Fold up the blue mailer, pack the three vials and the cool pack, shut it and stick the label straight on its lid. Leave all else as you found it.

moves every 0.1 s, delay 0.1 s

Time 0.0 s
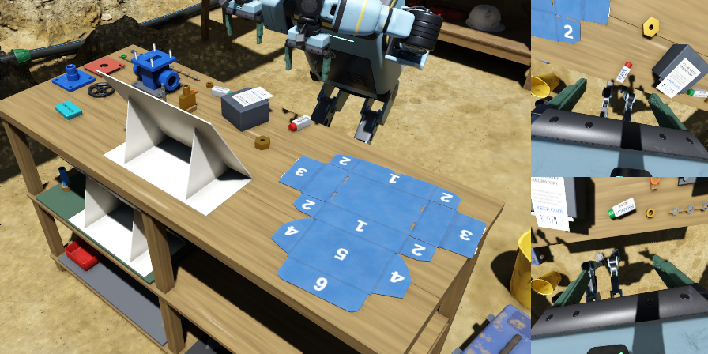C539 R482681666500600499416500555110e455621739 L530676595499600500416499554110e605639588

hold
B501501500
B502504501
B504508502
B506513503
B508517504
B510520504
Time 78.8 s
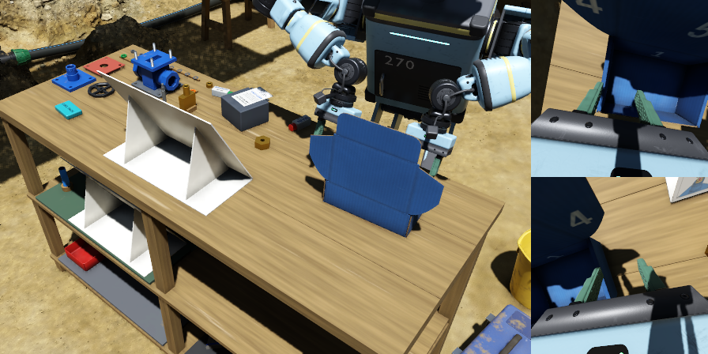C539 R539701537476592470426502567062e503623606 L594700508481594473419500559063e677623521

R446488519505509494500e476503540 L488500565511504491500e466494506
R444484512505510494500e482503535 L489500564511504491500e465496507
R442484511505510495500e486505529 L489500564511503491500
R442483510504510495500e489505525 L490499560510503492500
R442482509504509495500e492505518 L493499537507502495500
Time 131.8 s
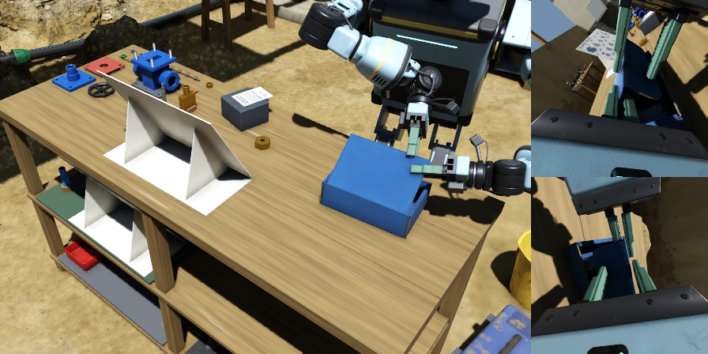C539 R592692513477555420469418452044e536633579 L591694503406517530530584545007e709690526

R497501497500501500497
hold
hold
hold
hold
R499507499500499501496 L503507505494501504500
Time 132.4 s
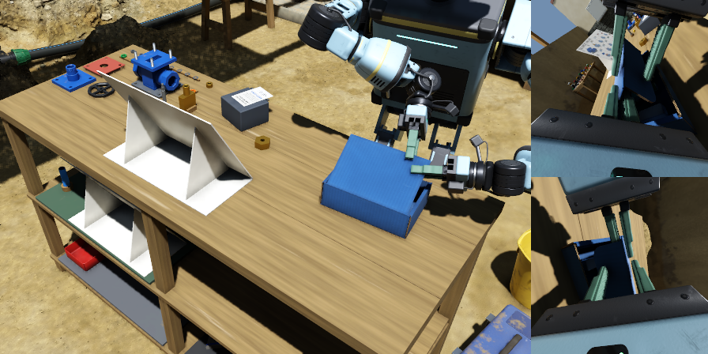C539 R591692512477556420468418452042e536634579 L591694503406517530530585544007e709690526

R500513500500498501486 L504513508489501508500
R501515503499498500500 L504516508487501509500e505516513
R503513506500499500503 L503514507489501508515e502513511
R504506506502500499500 L502510505493501505500
R504500506504500497500 L502506503498501502522
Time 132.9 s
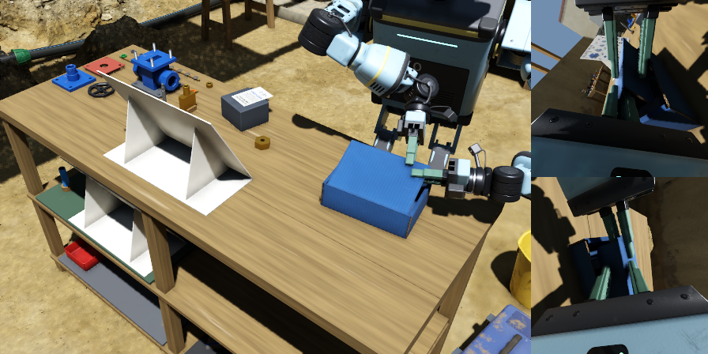C539 R592698514479556420470419450033e536637578 L593700506405511528519594527015e711696531

R502499504 L506501499
L512500496
L519499493e511502506
R500501501501500500504 L525498492e513502507
R501503502503500498500 L529496491e516500508
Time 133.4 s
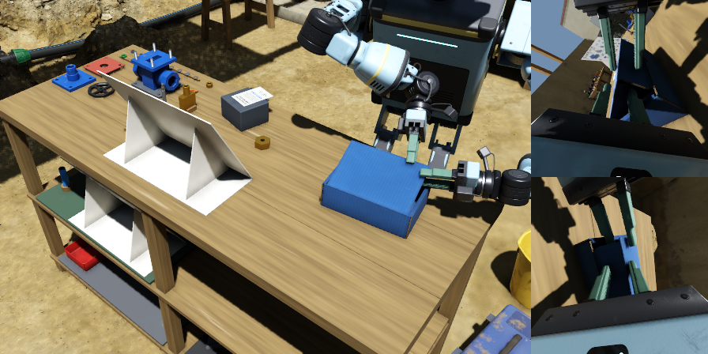C539 R593698515481559422468421448033e536636578 L600700504405511528518595527030e714697533

R502505503505501496508 L529493488501499499507e515498507
R503510505509501494500 L524493483508494492500e517489502
R504514506513500493505 L517494479515489485510e518476495
R504516506515500491500 L509495480517488480500
R503516505515500490500 L503499482516489478511
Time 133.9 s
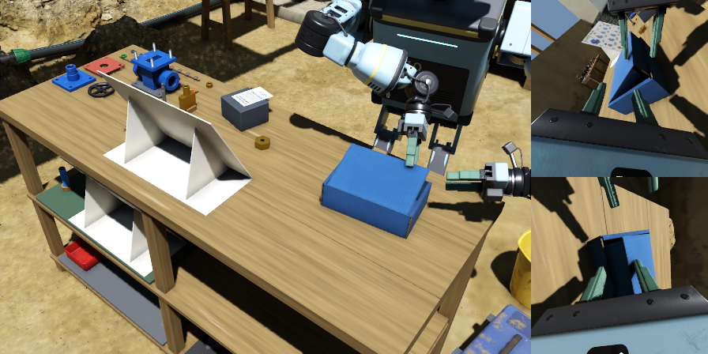C539 R595703518486573433461434436050e534638579 L613696496404521520528586543046e723692535

R502514504514500491500 L499502486516490477500
R502512503512500492500 L497503489516491476511
R501509502509500494500 L496503490515491475500
R500508501507500496500 L495503490515492475511
R500507500e500500500 L495503491515492476500
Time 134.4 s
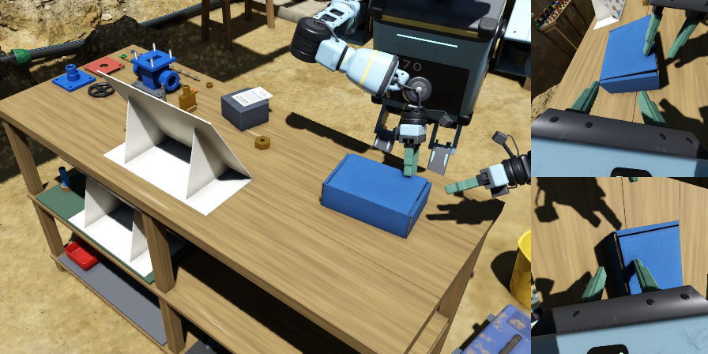C539 R596709519498587450453455424050e530643580 L612697489419556516548551571075e720677526

R500506500e502499499 L495503492514492477500
Re500500500 L497501495509495485500
L499500498503498495500
hold
hold
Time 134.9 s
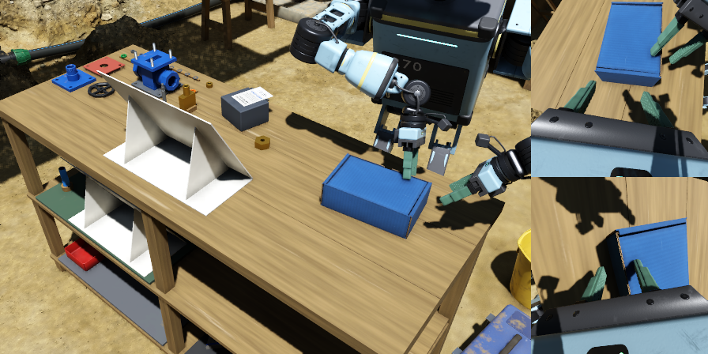C539 R596711520499588452452457423050e530643580 L610698486434572520551524583080e708670519

hold
R494479501498500501500
R485461504496501504494
R469467511494502506500
R454483517493503507493e469485525
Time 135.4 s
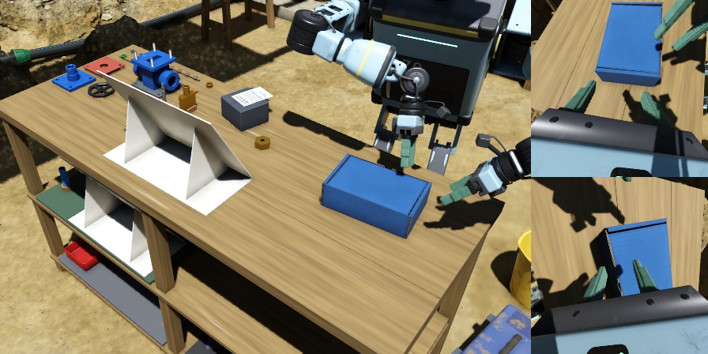C539 R591700521495585448453452426044e528638582 L610698486434572520551524582080e708670519

R445491520492503507500e465488531
R443493521492502508496e464491535
R443494522492502508500e464494539
R443493522492503508495
R443493521492503508500
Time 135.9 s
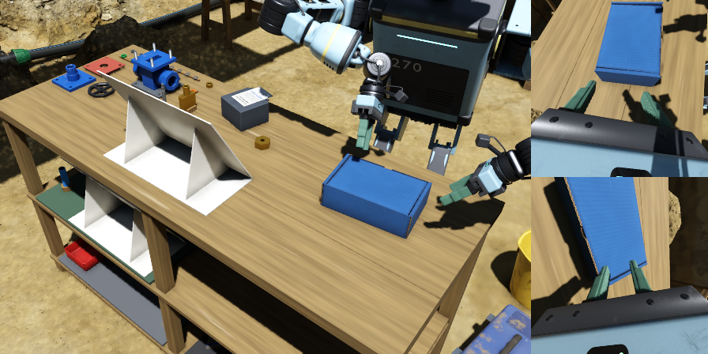C539 R561695532481575436458435437030e508633599 L610698486434572520551524582080e708671519

R442496521492503508500
R442495520491503509500e474506550
R442495519490504510500e478509550
R441496517489504511500e481514551
R440498517488504511500e484518554
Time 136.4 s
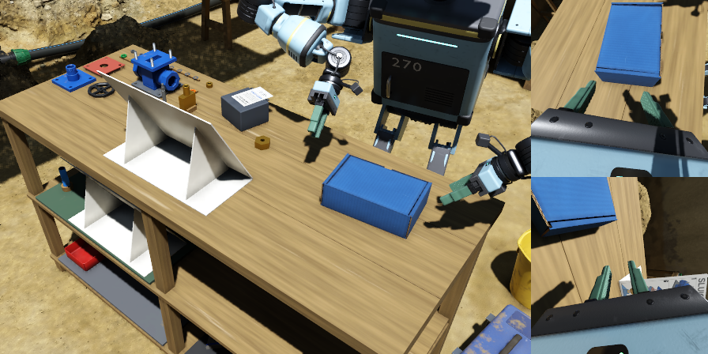C539 R529693543465558426467419452030e492636626 L610698486433572520551524582080e708670519

R442497520488504511500e488524559 Le501497500
R443496524488504511500e493529563
R445495526488504511500e499525562
R450497525489504511500e504525555
R469497516493502507500
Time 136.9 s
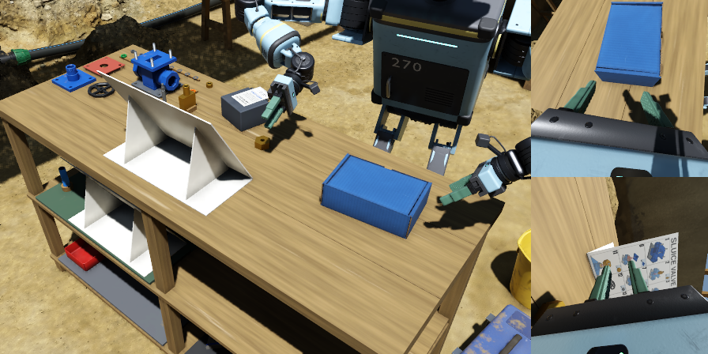C539 R497691555450531419482405474030e487648659 L610698486434572520551524583080e709670519

hold
hold
R501500499
R500500500500501500500 B499500499
B494503491
